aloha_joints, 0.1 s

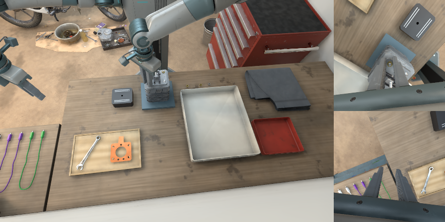R joints 124 67 -113 94 -77 98 -123, 558 -511 226, 0 0 -100, 52 85 0, 33. L joints 122 6 -112 101 -61 69 36, 513 -62 183, 1 0 -100, -74 -68 0, 18. Torso joints 670. Base. Camera 973 -44 813, -43 7 -90, 12 99 2
[2.124, 0.106, -1.951, 1.767, -1.063, 1.199, 0.631, 0.14, 2.170, 1.165, -1.976, 1.636, -1.338, 1.706, -2.154, 0.26, 0.670, 0.000, 0.000, 0.000]

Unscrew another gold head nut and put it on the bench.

[2.052, 0.129, -1.857, 1.776, -1.138, 1.281, 0.048, 0.14, 2.170, 1.166, -1.976, 1.638, -1.338, 1.705, -2.154, 0.26, 0.670, 0.000, 0.000, 0.000]
